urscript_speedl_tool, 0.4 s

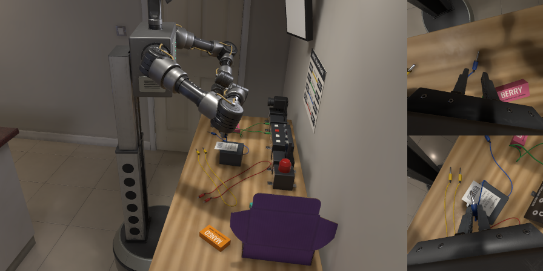R 118 795 1459, -5 93 37, 83 -17 54, 12. L 80 889 1759, -4 100 3, 55 0 84, 30. Base. Camera 962, 1 48 88, 100 -2 0

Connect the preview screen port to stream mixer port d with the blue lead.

speedl(in_tool([0.000, 0.000, 0.000, 0.00, 0.00, 0.00]), a=5) # right
rq_move(255) # right
speedl(in_tool([-0.004, 0.002, 0.104, 0.00, 0.00, 0.02]), a=5) # left
rq_move(186) # left
set_base([0.000, 0.000, 0.000])
